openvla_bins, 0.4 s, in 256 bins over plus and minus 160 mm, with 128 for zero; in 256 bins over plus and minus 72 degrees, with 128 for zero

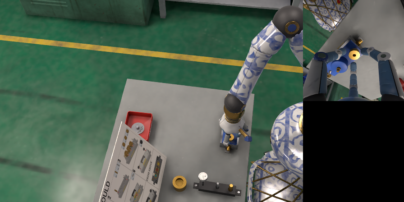R 310 136 1621, 9 52 85, -99 11 4, 43, tips 0 -29 147, 26 14 147, -25 14 147. Base. Camera 1558, -9 -52 -85

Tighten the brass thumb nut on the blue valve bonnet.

126 129 128 121 87 60 77 128 128 128 128 128 128 128 128 128 128 128 128
